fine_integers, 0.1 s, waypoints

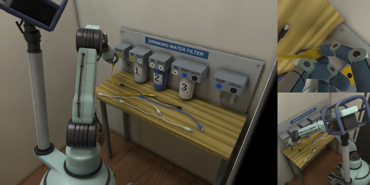R 541 330 158, 51 8 -86, 84 17 52, 16, tips 0 28 101, 8 -2 141, -10 5 143. Base. Camera -407 -548 821, 66 47 -58, 57 -82 -1
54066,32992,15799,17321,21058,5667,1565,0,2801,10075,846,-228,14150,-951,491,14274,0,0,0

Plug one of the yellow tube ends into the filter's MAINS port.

52113,33368,10071,12732,24876,7027,129,0,2746,10002,-205,-2,13688,170,122,13642,-40,48,3
